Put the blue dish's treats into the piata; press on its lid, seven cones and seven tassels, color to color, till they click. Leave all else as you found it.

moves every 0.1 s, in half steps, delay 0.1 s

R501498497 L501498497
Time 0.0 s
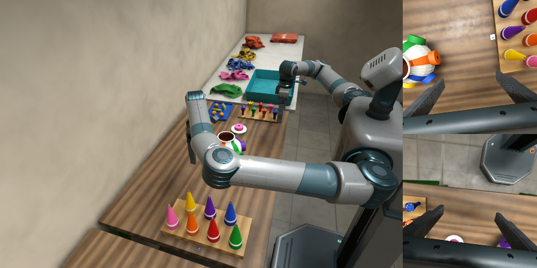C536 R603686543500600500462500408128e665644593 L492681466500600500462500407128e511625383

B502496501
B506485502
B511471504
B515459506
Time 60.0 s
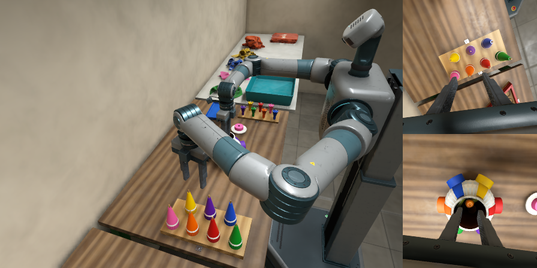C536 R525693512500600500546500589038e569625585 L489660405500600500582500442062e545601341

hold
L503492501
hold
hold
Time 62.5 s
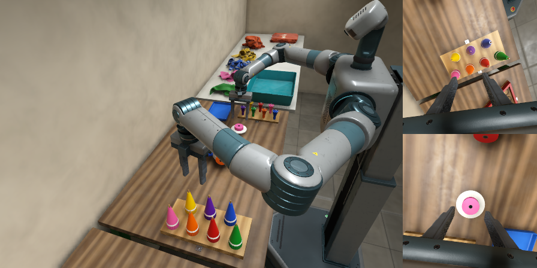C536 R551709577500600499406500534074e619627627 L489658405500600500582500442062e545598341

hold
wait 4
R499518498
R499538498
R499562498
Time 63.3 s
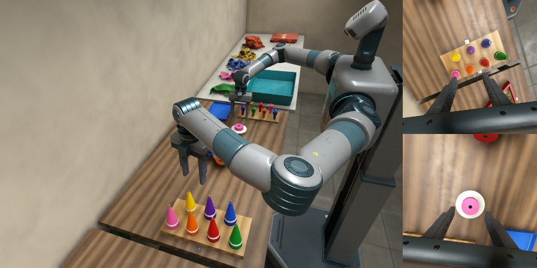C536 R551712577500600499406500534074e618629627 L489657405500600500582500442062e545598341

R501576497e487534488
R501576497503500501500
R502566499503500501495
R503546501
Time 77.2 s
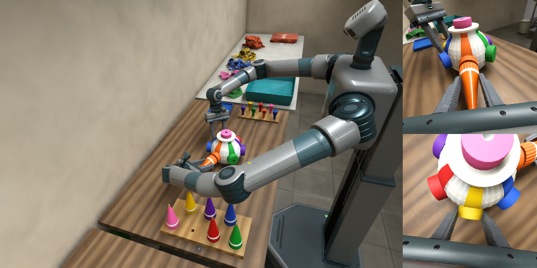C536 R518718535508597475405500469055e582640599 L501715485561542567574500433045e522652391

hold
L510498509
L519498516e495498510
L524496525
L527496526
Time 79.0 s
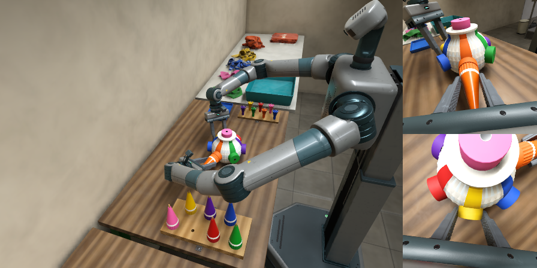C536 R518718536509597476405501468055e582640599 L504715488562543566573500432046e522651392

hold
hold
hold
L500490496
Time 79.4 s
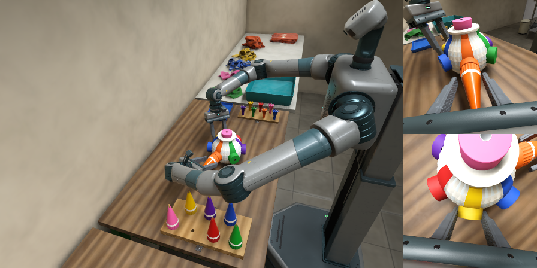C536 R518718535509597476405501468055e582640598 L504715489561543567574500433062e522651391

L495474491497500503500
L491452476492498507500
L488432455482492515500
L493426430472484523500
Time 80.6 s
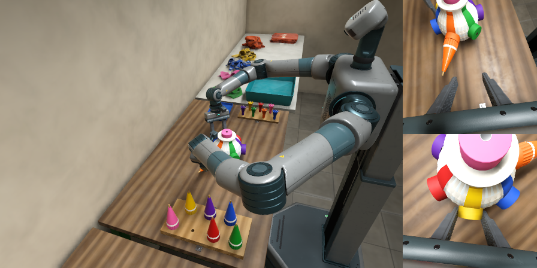C536 R518718535509597476405501468055e582640598 L508696449514591538594499466062e535609350

L541454329416450514500e513438495
L543456328416452510500e503446507
L545472329420454504500e496464512
L546494336427460499500e494498507
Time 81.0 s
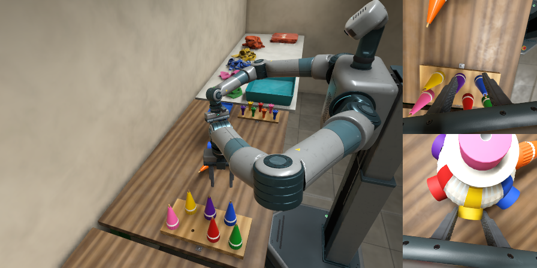C536 R518718535509597476405501468055e582640598 L515689422500600497600500494062e541599346

L541530352441468496500e496530500
L536562373457476495500
L527590400473486495500e506566483
L520602422e510568481
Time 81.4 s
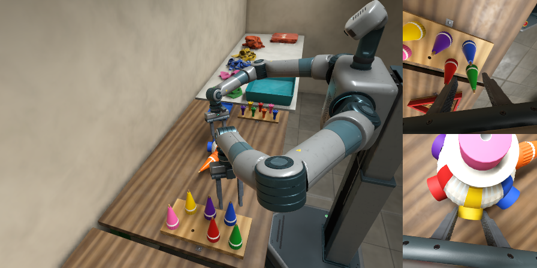C536 R518718535509597476405501468055e582640598 L521692397505593464599501514062e542602344

L516600439e510560486
L510586453497500499496e510552486
L508570465
L507554474
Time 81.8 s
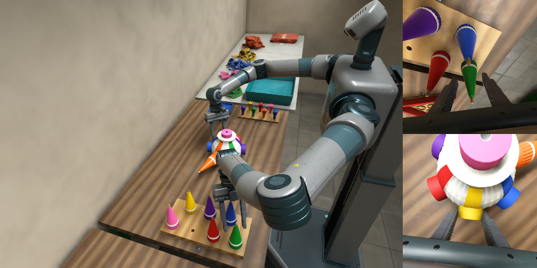C536 R518718535509597476405501468055e582640598 L523709386507591458599500517058e544612341

L506538481
L504524488
L504512494
hold
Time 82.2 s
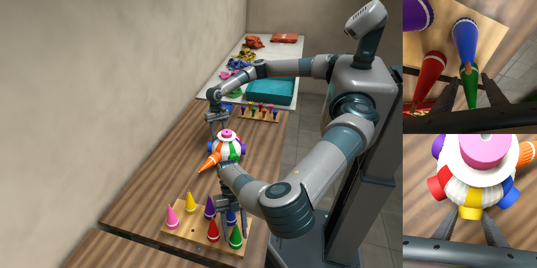C536 R518718535509597476405501468055e582640598 L524717382507591458599500517058e545616339

hold
hold
L503498501500500500495
hold
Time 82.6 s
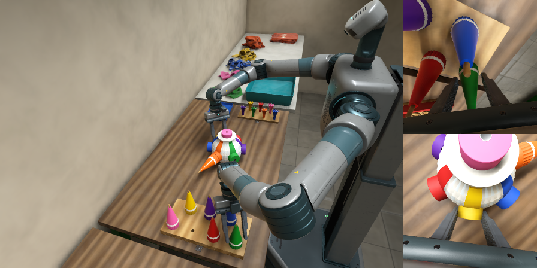C536 R518718535509597476405501468055e582640598 L524717382507591458599500517053e545616339

L503496501500500500495
hold
L502496499500500500495
L502498499
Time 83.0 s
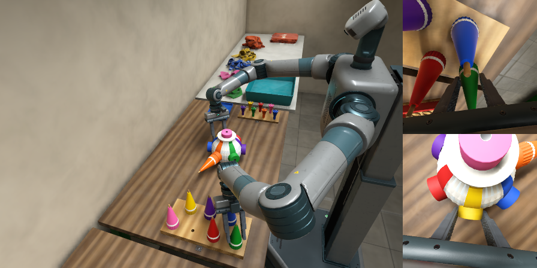C536 R518718535509597476405501468055e582640598 L524717382507591458599500517045e545616339

R503496497498504501500 L502492499
R507496497498510501500 L503470501
R514496497498518501500 L503446501
R526496501498534501500 L503426501
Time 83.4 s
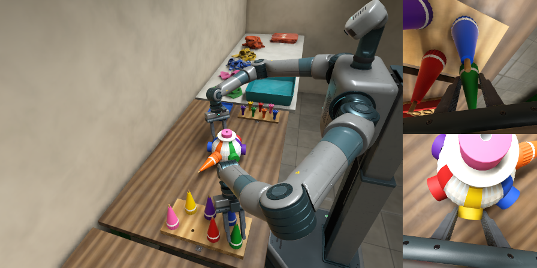C536 R519718535508597476404501472055e583640599 L524714382508591459599500517045e547615338

R537496503498548501500 L501412502
R547496506498560501500 L500386506503502501500
R553496504500566500500 L494364519507504502500e520458486
R555496499498570501500 L480360550522512502500e520456486
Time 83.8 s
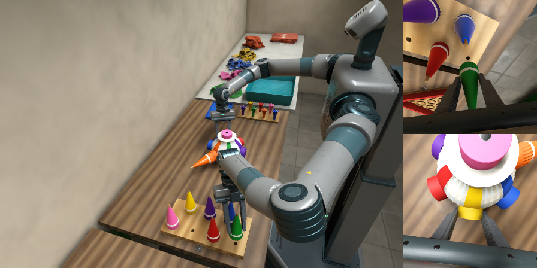C536 R526718535500597475400500502055e590641606 L524697383506592460599500516045e551610334

R557496494498570501500 L465378583537522503500e512460493
R555496488498570501500 L449414621556534502500e506474498
R553496482498568501500 L438448649571542501500e499486503
R549496477498564501500 L432478668580546498500e487496511
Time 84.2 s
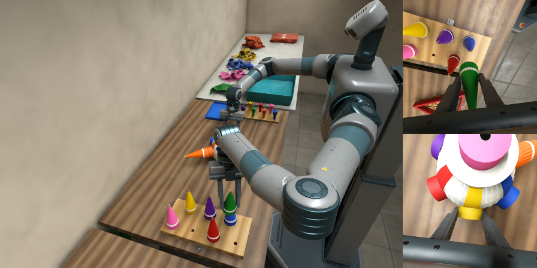C536 R535718534490597477409500541055e598643612 L516681400501599486600499500045e553605333

R543496478500560500500 L431496675585546492500
R534496481500546500500 L433510676585546488500
R521496488500532500500 L435522674583546482500
L439536668580544479500
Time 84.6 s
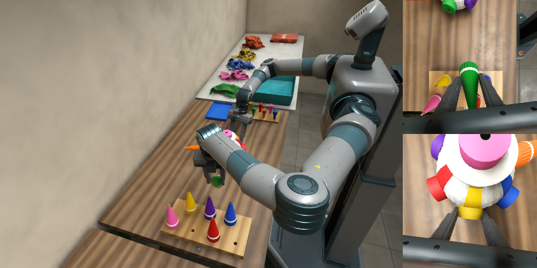C536 R540718530484597480423500563056e600645613 L507681424509596526597498476045e549606336

R507496502500510500500 L443546662576542474500
L449558656572540471500
L456566646567538469500
L468576638559534469500
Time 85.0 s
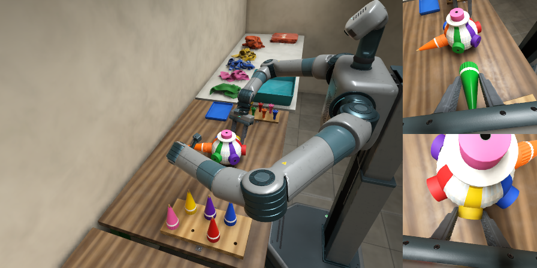C536 R541718529483597481426500567055e600646612 L497689450534575557587498451045e535615350

L481582627551528470500
L498590614540524475500e449624666
L512596600530518478500e467614657
L523594585520512486500
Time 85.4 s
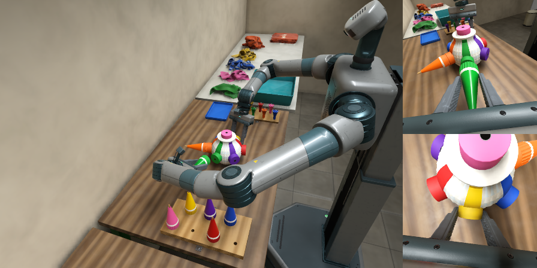C536 R541718529483597481426500567055e600646613 L493704472557548567576500436045e521640382

L531584567512508491500
L528556547
L522530530
L514512514
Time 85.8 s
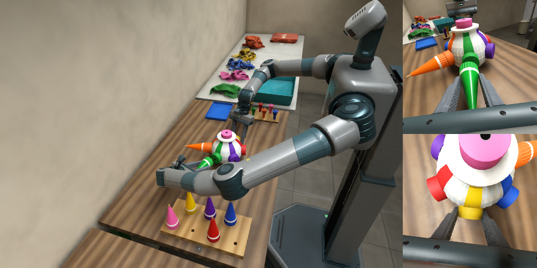C536 R541718529483597481426500567055e600646613 L497715481561542567574500433045e521650393

hold
hold
hold
hold
L508498499500498500500
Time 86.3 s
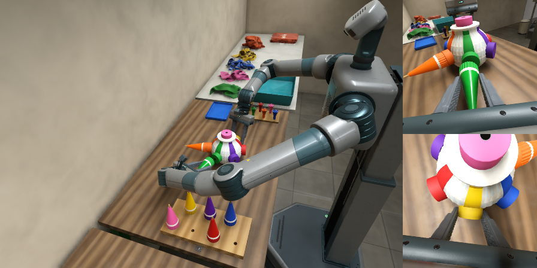C536 R541718529483597481426500567055e600646613 L498716482561542567574500433045e521650393

L512498498
L516498496502496499500
L516498496502496499500
L517498500
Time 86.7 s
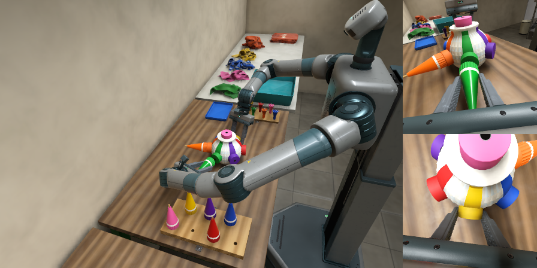C536 R541718529482597481426500567055e600646613 L499716482560542568575500434045e522650391

L515498505
L518498513
L517498517
L516496513
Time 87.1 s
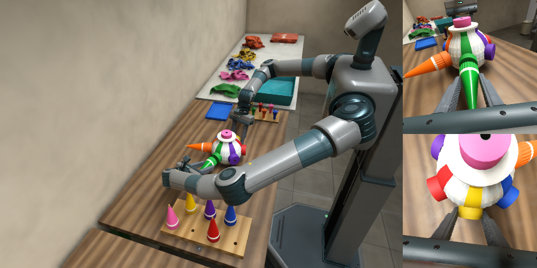C536 R541718529483597481426500567055e600646613 L502716483559541569576500435045e522650389

L510496509
hold
hold
hold
L509498507
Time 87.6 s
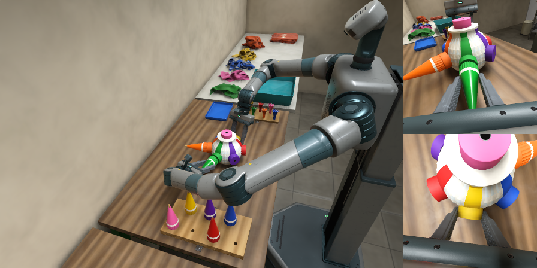C536 R541718529483597481426500567055e600646613 L503716484559541569576500435045e522650389

L516498515
L520498520
L521496522
L524498525
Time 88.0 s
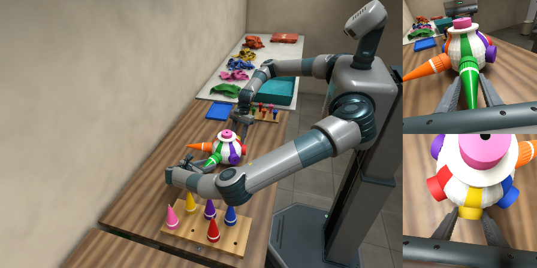C536 R542718530483597481426500567055e601646613 L504716486559542569576500435045e523650388

L528498528
L527498526
R493496494 L522498519499502498497
L514498508
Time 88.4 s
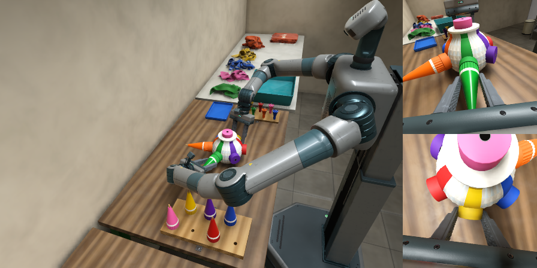C536 R542718531484597482426500567055e601645613 L505716487558542569576500436046e523650388

L504498499501502497500
L503498497
L503498497
hold
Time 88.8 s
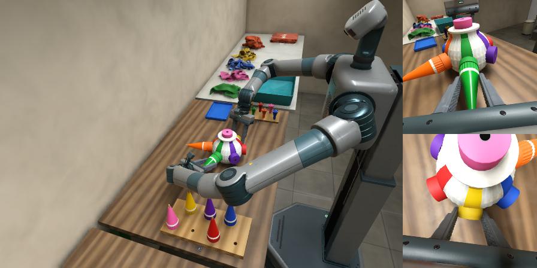C536 R542718531483597482426500568055e600646613 L505716487559542569576500435046e523651388

hold
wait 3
L506498500500502500516
hold
hold
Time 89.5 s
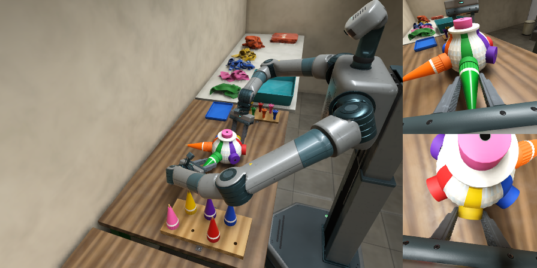C536 R542718530483597482426500567055e600646613 L505715487559542569576500435054e523651388

hold
L499490496498500501500
L495474491497500503500
L489450476490500508500e489448476
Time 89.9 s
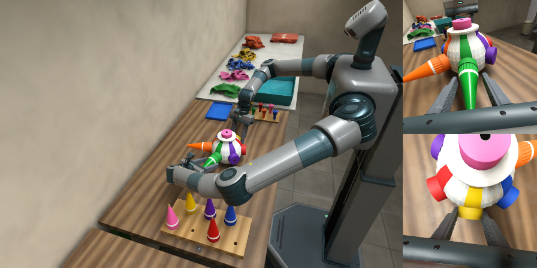C536 R541718530483597481426500568055e600646613 L505714486559542569576500435062e522650388

Re496494500 L483428455480500516500e490414455
L484414427468500529500e494380427
L489416395451500542500e506350408
L494422370439500553500
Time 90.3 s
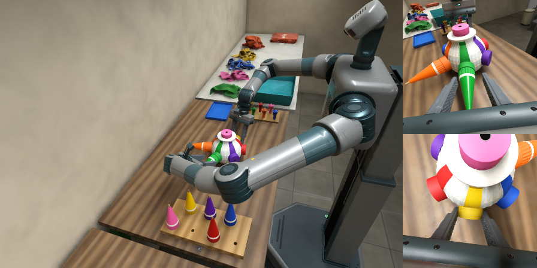C536 R541718530483597481426500568055e600645613 L502704479554557563576500435062e521638381

L497424354429500561500
L498424345426500564500
L495422342423500567500
L493422338423500567500e540378457
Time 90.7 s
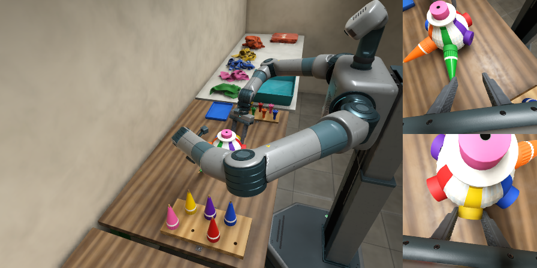C536 R541718530483597481427500568055e600645613 L502690452524593528576500435062e528606362

L491420337421500568500e535392474
L491440339422500565500e526416488
L492472347424500560500e510456498
L493520377440498550500e494510507
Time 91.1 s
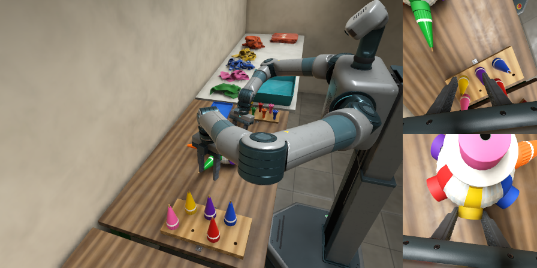C536 R541718530483597481427500568055e600645613 L501681426487598486576500435062e534592357

L495570417458498535500e477546519
R499498498 L498606454475500520500
L499626479e469582526
L501626491e477590517
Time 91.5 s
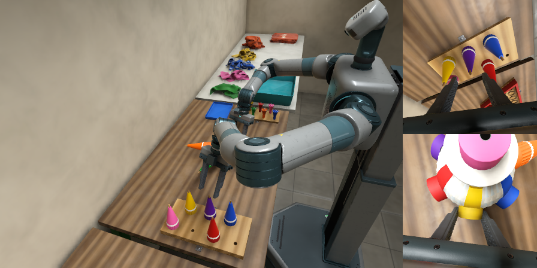C536 R541718530483597481427500568055e600645613 L499695415473591468577500436062e530600359

L503614497
L504594499500500500496
L502574499
L503554501
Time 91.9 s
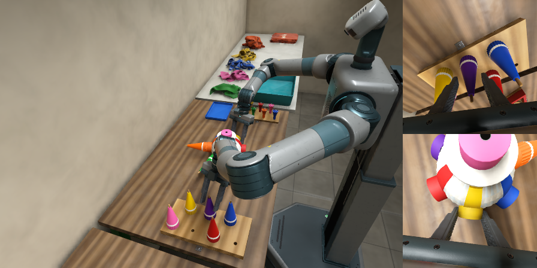C536 R541718530483597481427500568055e600645613 L500712414473591467577500436058e527612362

L503538501
L503522501
hold
hold
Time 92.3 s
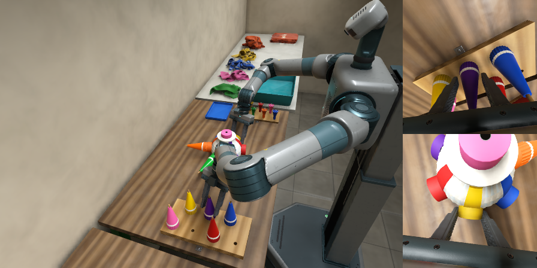C536 R541718530483597481427500568055e600645613 L500717415473591467576500436058e527615363

hold
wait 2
L502498499500500500495
hold
L502498499500500500495
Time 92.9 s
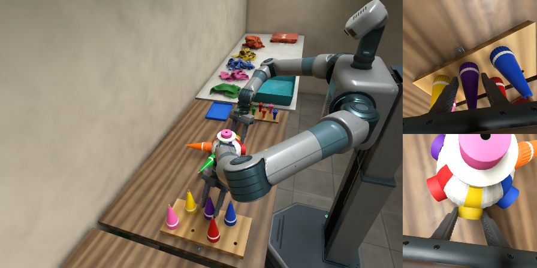C536 R541718530483597481427500568055e600645613 L500718415473591468576500436053e527615363

hold
L502498499500500500495
hold
L502494499
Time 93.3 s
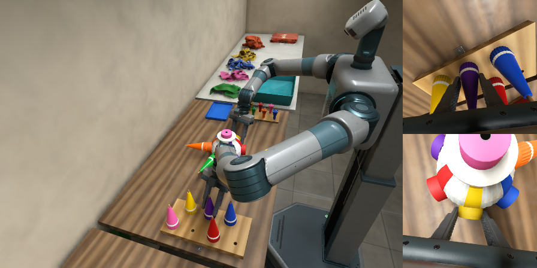C536 R541718530483597481427500568055e600645613 L500718415473591468576500436045e527615363

R502498495500506500500 L502472499
R507498491500516500500 L501448502
R516498479500530500500 L500434513507500495500
R521500471500546500500 L500434528517500487500
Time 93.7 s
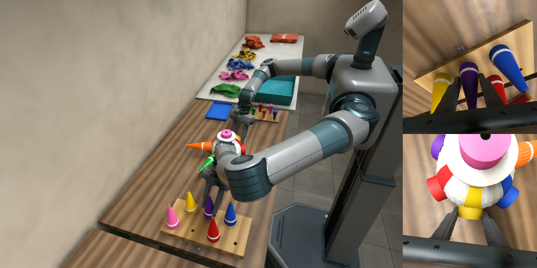C536 R542718529482597482428500570055e600645612 L499714414473591468576500436045e527613362

R527500464500558500500 L493446560536500470500e515468477
R527498458500566500500 L487460597555502452500e510480486
R527498453500568500500 L483474626571502437500
R524498449500570500500 L480482640579502432500
